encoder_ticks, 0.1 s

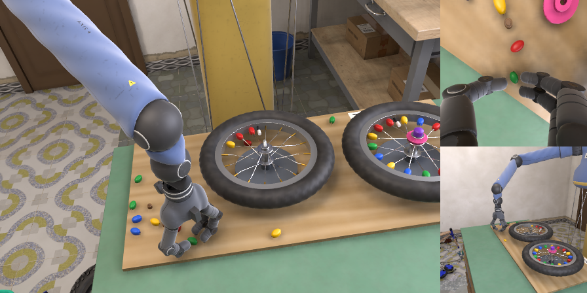R joints 77 39 -111 77 -59 -4 8, 818 -343 25, 0 1 -100, -51 86 1, 22, tips 0 -23 159, 15 21 160, -15 21 160. Torso joints 877. Camera 1359 -313 789, -74 9 -67, 22 97 -11
2922,2488,790,2920,1372,2005,2141,22,0,-23,159,15,21,160,-15,21,160,877

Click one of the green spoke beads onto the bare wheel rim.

2918,2486,790,2915,1377,2004,2138,21,0,-23,159,15,21,160,-15,21,160,877
